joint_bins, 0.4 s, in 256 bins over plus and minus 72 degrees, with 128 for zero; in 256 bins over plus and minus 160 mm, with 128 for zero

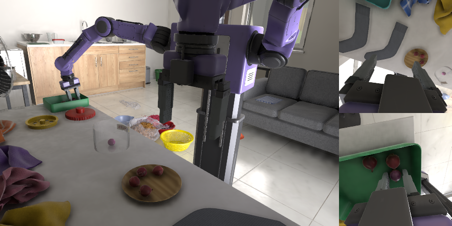R joints 128 65 -35 57 5 -63 56, 224 -761 812, -19 3 -98, -96 19 19, 36. L joints 132 12 21 62 2 -89 38, 625 239 1074, 0 0 -100, 0 -100 0, 94. Torso joints 760. Base. Camera 963 430 1234, -77 -54 -35, -58 81 5

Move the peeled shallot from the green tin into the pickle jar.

128 128 128 128 128 128 128 90 128 128 128 128 128 128 128 255 128 128 128 128
